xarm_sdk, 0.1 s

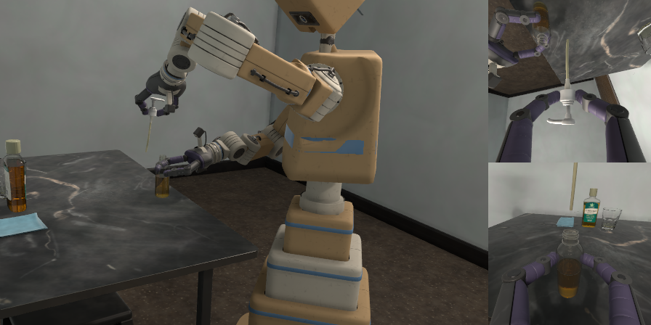R 422 155 71, 61 77 -18, 79 -62 0, 29, tips 0 -23 145, 0 23 146. L 446 185 235, 53 -51 -68, 78 61 14, 17, tips 0 15 146, 0 -19 146. Camera -30 1351 460, 19 -95 -27, -98 -21 6
right.set_servo_cartesian([422.0, 154.9, 71.5, -179.5, -79.4, 51.3])
right.set_gripper_position(199)
right.move_thumb(0.0, -23.4, 145.3)
right.move_index(0.0, 22.6, 145.8)
left.set_servo_cartesian([445.7, 184.8, 234.6, 168.3, 45.9, 119.9])
left.set_gripper_position(116)
left.move_thumb(0.0, 14.6, 145.8)
left.move_index(0.0, -19.2, 145.8)

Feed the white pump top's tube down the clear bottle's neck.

right.set_servo_cartesian([422.3, 154.5, 69.0, -180.1, -79.2, 51.8])
right.set_gripper_position(98)
right.move_thumb(0.0, 1.7, 134.7)
right.move_index(0.0, -15.1, 127.5)
left.set_servo_cartesian([431.8, 171.3, 239.3, 176.3, 48.8, 129.3])
left.set_gripper_position(15)
left.move_thumb(0.0, -1.0, 139.0)
left.move_index(0.0, 3.7, 136.3)
